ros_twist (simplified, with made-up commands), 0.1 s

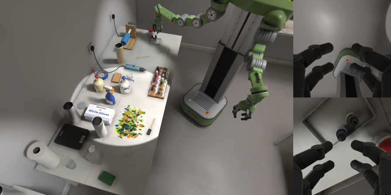R 89 -776 112, 0 0 -100, -3 -100 0, 28, tips 18 -22 146, 18 22 147, -18 22 147, -18 -22 146. L 560 393 291, 1 0 -100, 39 -92 0, 28, tips 19 22 146, 18 -22 146, -18 -22 146, -18 22 147. Base. Camera 1414 376 1328, -41 -40 -82, -71 70 1

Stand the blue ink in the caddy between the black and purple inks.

right_twist: {linear: {x: -0.010, y: -0.002, z: -0.049}, angular: {x: -0.05, y: -0.05, z: -0.01}}
right_gripper: {position: 0.028}
right_thumb: {thumb_x: 0.000, thumb_y: 0.000, thumb_z: 0.000}
right_index: {index_x: 0.000, index_y: 0.000, index_z: 0.000}
right_middle: {middle_x: 0.000, middle_y: 0.000, middle_z: 0.000}
right_ring: {ring_x: 0.000, ring_y: 0.000, ring_z: 0.000}
left_twist: {linear: {x: 0.000, y: 0.000, z: 0.000}, angular: {x: 0.00, y: 0.00, z: 0.00}}
left_gripper: {position: 0.028}
left_thumb: {thumb_x: 0.000, thumb_y: 0.000, thumb_z: 0.000}
left_index: {index_x: 0.000, index_y: 0.000, index_z: 0.000}
left_middle: {middle_x: 0.000, middle_y: 0.000, middle_z: 0.000}
left_ring: {ring_x: 0.000, ring_y: 0.000, ring_z: 0.000}
cmd_vel: {linear: {x: 0.000, y: 0.000}, angular: {z: 0.00}}
